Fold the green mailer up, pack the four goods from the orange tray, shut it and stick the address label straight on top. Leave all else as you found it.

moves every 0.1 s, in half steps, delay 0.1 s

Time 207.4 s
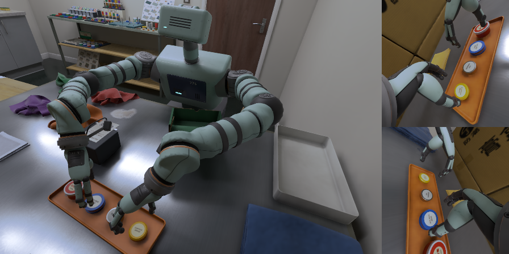C537 R440614325501600498532498405070t513498605i518580606m503580605e406582416 L474615308498600499584502554060t513497605i518424606m504424605e554569364

hold
hold
R499528502 L502526505
R497554501 L502552508e496524495
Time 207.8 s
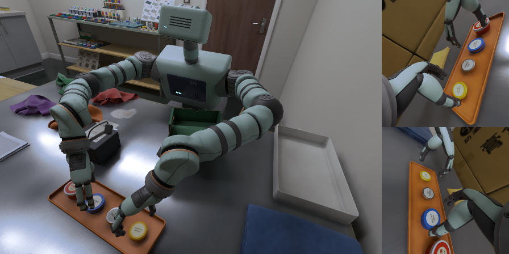C537 R440616325501600498531498405070t513498605i518580606m503580605e406583416 L474616308498600498584503555060t513497605i518424606m504424605e554569364

R499550502 L503550506
R501534503 L502532505
R503514504 L502514505
hold
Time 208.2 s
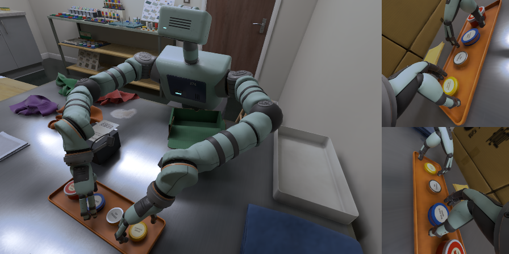C537 R439627324501600498531498405070t513498605i518580606m503580605e406589417 L474627308498600498584503555060t513497605i518424606m504424605e555573364

L501496503
hold
hold
hold
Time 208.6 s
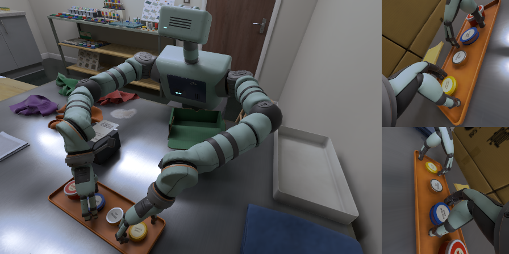C537 R440627325501600498531498405070t513498605i518580606m503580605e406589417 L474627309498600498584503555060t513497605i518424606m504424605e555574364

R500494504
R498494503
hold
R501496503
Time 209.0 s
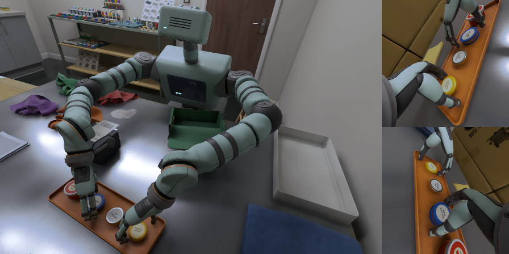C537 R439627325501600498531498405070t513498605i518580606m503580605e406589417 L474627309498600498584503555060t513497605i518424606m504424605e555574364

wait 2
Rt500505500i500496500m500495500 Lt500496500i500504500m500505500
hold
Ri500496500 Lm500505500
Rt500504500i500496500m500495500 Lt500496500i500504500m500505500
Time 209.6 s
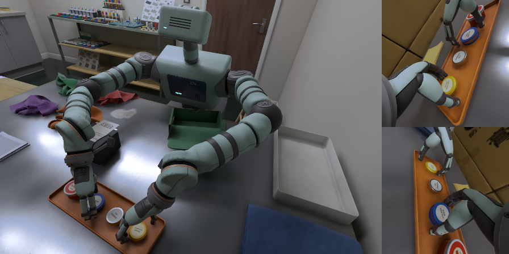C537 R439627325501600498531498405062t513502605i518577606m503576605e406589417 L474627308498600498584503555054t513494605i518427606m504428605e555574364

Rt500504500i500496500m500495500 Li500504500m500505500
Rt500504500i500496500m500495500 Lt500496500i500504500m500505500
Rt500504500i500496500m500495500 Lt500497500i500504500m500505500
Rt500504500i500496500m500495500 Lt500496500i500505500m500505500
